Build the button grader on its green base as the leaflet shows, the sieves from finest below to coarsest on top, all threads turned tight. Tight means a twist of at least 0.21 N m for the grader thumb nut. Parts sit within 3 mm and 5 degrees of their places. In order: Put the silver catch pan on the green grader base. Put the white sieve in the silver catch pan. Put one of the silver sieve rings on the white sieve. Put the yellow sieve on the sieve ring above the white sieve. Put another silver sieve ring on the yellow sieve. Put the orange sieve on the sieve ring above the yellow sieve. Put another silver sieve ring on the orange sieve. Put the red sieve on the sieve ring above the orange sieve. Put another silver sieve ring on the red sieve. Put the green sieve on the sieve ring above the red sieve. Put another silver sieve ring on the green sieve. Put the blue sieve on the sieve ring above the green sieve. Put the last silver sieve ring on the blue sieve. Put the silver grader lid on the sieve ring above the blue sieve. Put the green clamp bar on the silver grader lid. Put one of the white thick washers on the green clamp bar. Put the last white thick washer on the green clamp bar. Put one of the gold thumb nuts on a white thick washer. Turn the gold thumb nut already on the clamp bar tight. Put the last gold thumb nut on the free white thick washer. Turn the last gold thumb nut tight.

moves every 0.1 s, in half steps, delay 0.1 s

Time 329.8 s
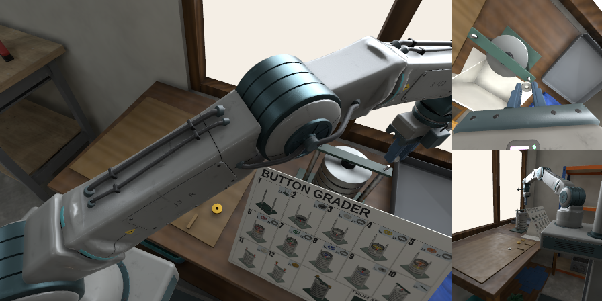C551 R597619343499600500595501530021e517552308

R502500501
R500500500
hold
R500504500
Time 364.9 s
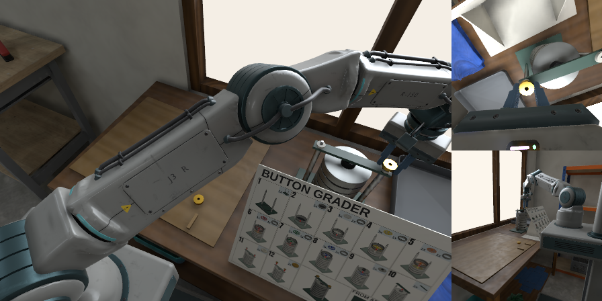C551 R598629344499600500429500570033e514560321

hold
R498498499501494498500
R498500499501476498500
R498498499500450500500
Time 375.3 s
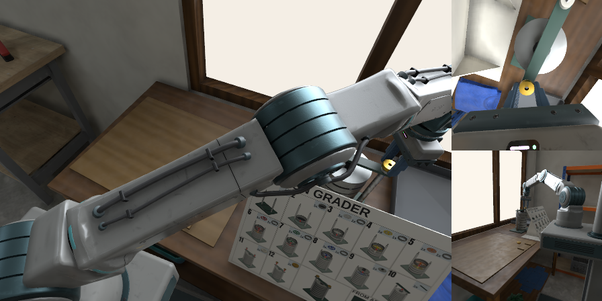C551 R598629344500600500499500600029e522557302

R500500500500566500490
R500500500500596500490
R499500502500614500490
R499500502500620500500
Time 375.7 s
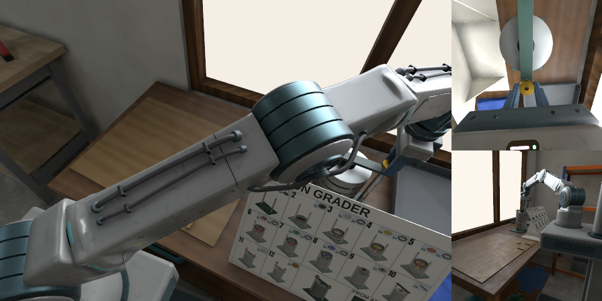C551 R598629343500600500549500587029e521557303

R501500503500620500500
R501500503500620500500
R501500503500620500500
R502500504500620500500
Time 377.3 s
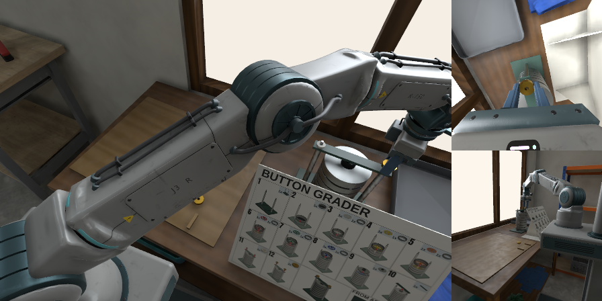C551 R597629344499600500432499426029e516557316

R504500500501622498500
R503500499501622498500
R503500499498620499500
R503500499498620499500
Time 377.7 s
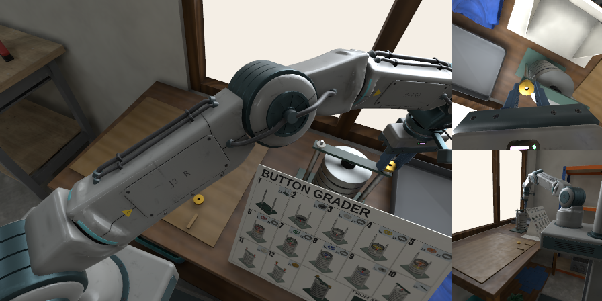C551 R598629344499600500400499502029e515558318

R501500498500608500500
R501500498500586500500
R501500498500556500500
hold
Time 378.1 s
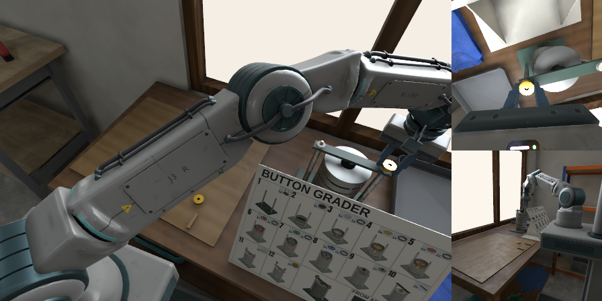C551 R598629344499600500424499565029e514560320

hold
R500500500500500500500
hold
R500500500500500500514
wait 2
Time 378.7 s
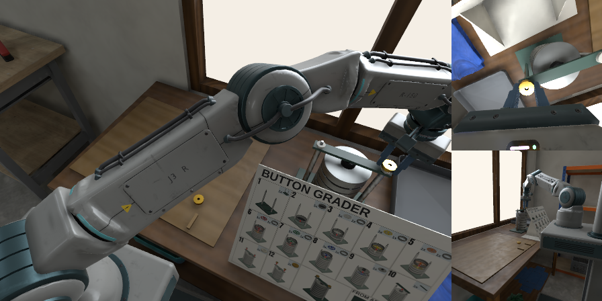C551 R598629344499600500428499570030e514560321

hold
R500500500500496500500
R500500500500476500500
R500500500500452500500
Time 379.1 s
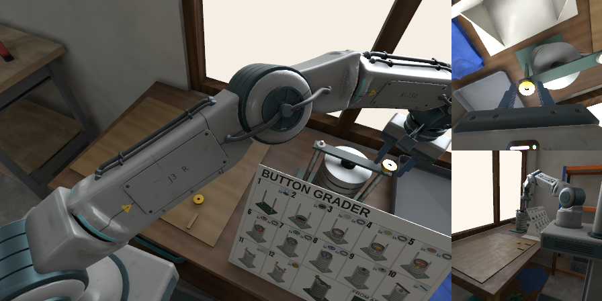C551 R598629343499600500427499568043e514560321

R500498500498420499500
R498498499498396499500
R498500499500382500500
R500500500500380500500e503496492
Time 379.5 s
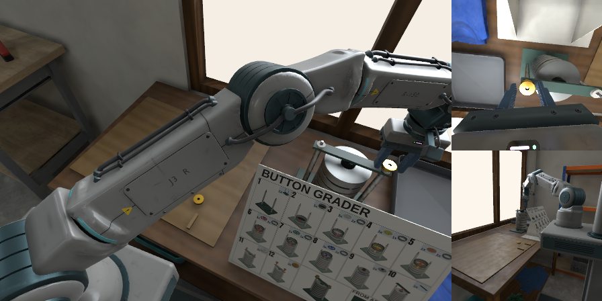C551 R598629343500600499401500515043e514559319

R501500498500380500500
R500500500500380500500
R500500500500380500500
R500498500500378500500
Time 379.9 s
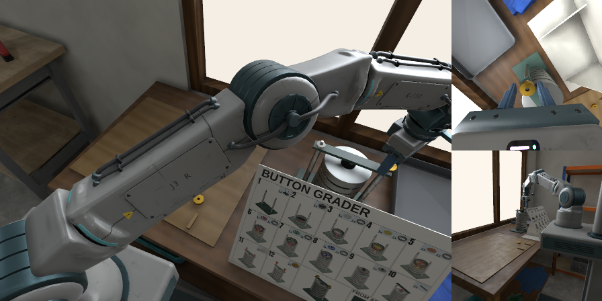C551 R598629343500600500423500436043e515558317

R500498500500378500500
R498500499500380500500
R500502500500380500500
R500500500498380499500
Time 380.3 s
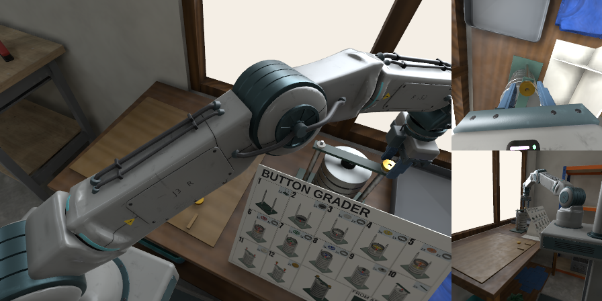C551 R598629343500600500497500400043e516556314

R500500500498380499500
R500498500498380499500
R500500500500380500500
R500500500500380500500
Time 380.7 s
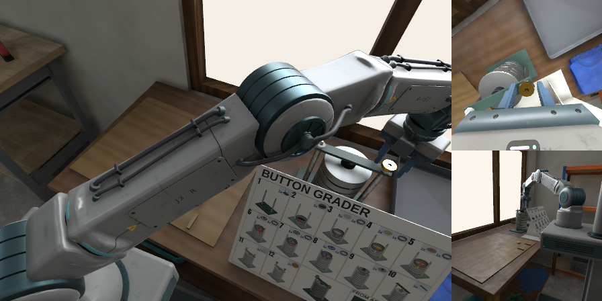C551 R598629344501600500573500432043e517556311

R499500497500380500500
R498500499500380500500
R500500500498380499500
R500500500498380499500
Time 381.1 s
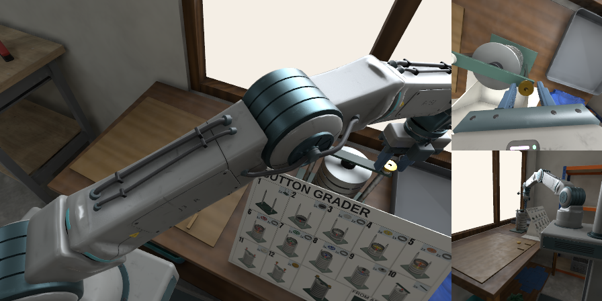C551 R598629343500600501600500509043e519556308

R500500500500380500500
R500500500500380500500
R500500500500380500500
R499500502500382500500
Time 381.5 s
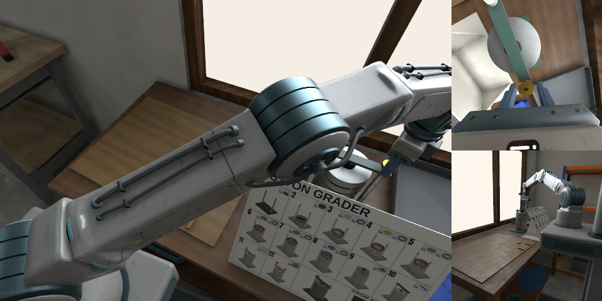C551 R598629343500600500559500580043e520556305

R500500500500402500500
R501500498500428500485
R500500500500462500500
R499500502500486500500
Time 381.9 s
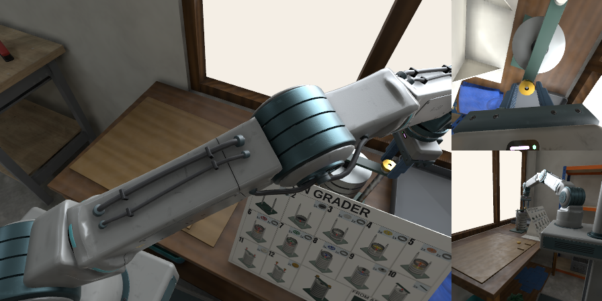C551 R598629344500600500501500600030e521557303

hold
R498500499500504500495
R498500499500524500500
R498500499500552500490
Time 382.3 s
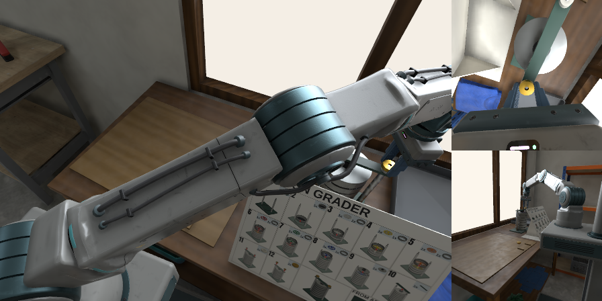C551 R598629344500600500501500600029e521557303

R500500500500584500490
R499500502500610500490
R499500502500622500500
R499500502500624500500
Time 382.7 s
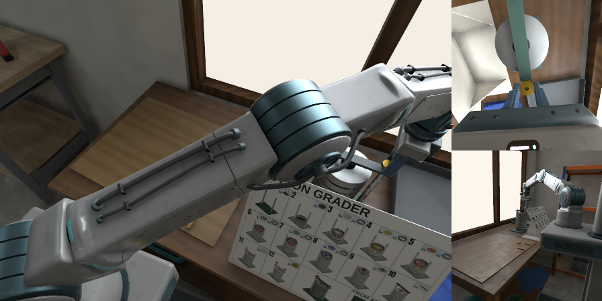C551 R598629343500600500559500581029e521557304

R501500503500624500500
R501500503500624500500
R501500503500624500500
R502500504500624500500
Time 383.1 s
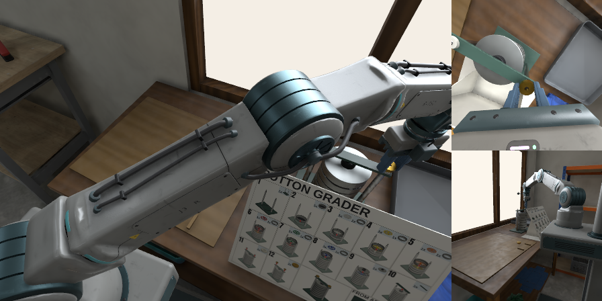C551 R598629343500600500600500507029e519556307

R502500504500624500500
R504500505501624498500
R505500503501624498500
R505500503501624498500
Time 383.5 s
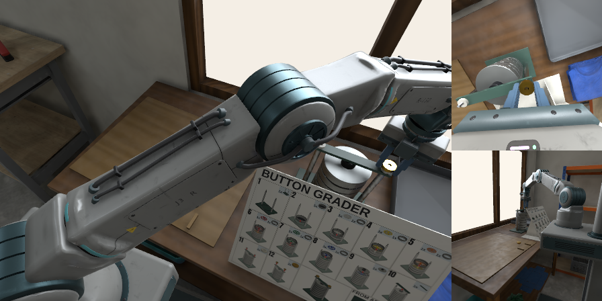C551 R597629343500600500570500428029e518556311

R505500503501626498500
R505500503501626498500
R506500501501624498500
R506500501501620498500
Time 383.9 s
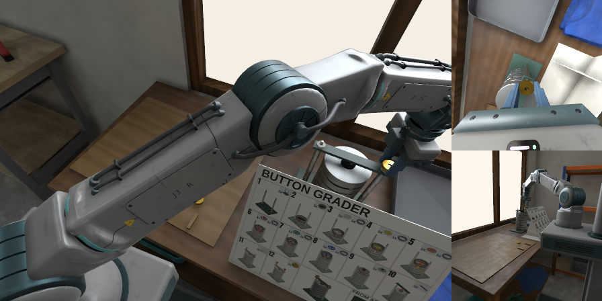C551 R597629343499600500489500401029e516556314

R506500501501600498500
R504500500500576500500
R504500500498544499500
R502500501498518499490
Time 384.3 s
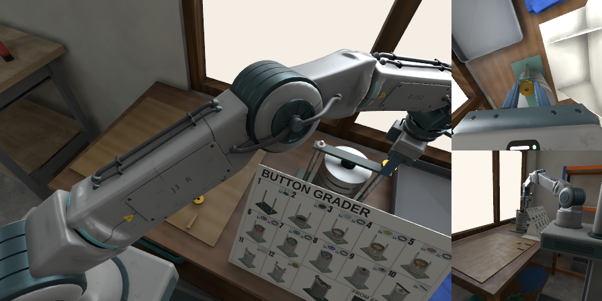C551 R598629343499600500433499426031e516557316

R502500501501504498490
R502500501501502498490
hold
hold
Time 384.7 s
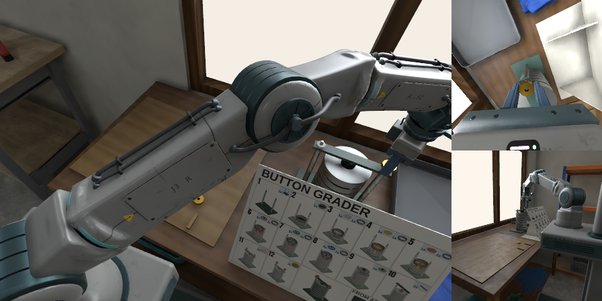C551 R598629343500600499431499428031e516558316

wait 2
R502500501500524500500
R502500501500544500500
R501500503500556500500
R501500503501554498500
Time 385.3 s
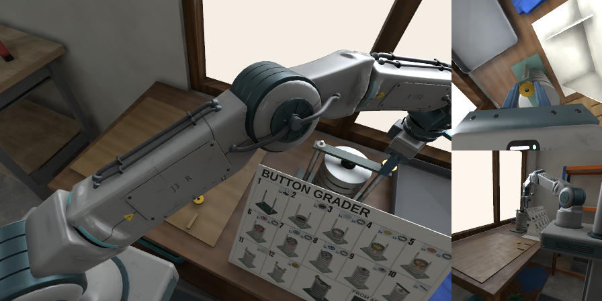C551 R598629343500600499421499438032e515558317

R501500503501536498500
hold
hold
hold
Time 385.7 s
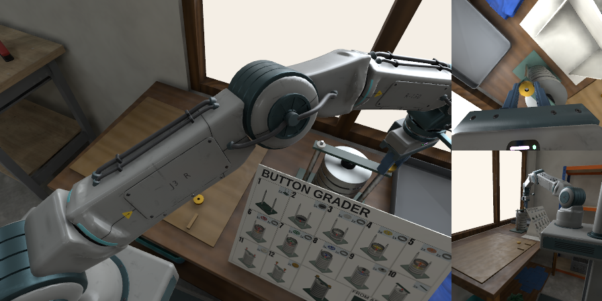C551 R598629343500600499408500460031e515558318

R501498503500500500513
hold
hold
R500500500
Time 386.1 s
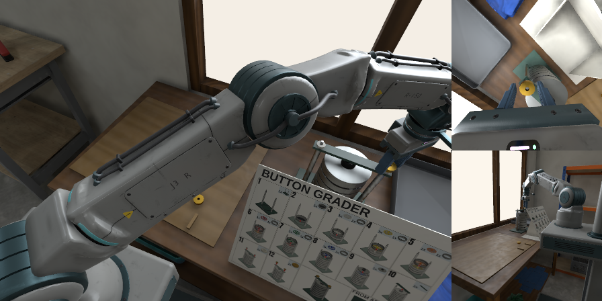C551 R598629344500600499408500460043e515558318

R500500500500488500500
R500500500500464500500
R500500500500432500500
R501500498500402500500
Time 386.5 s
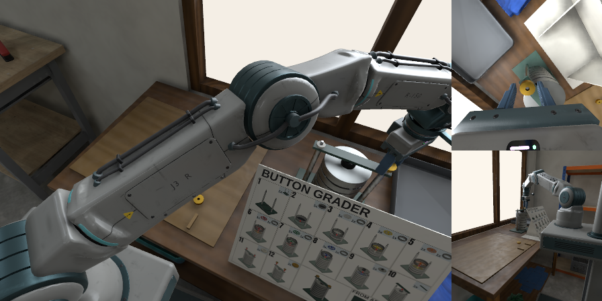C551 R598629344500600499416500446043e515558318

R501500498500384500500
R500500500500378500500
R499500502500376500500
R500500500500376500500
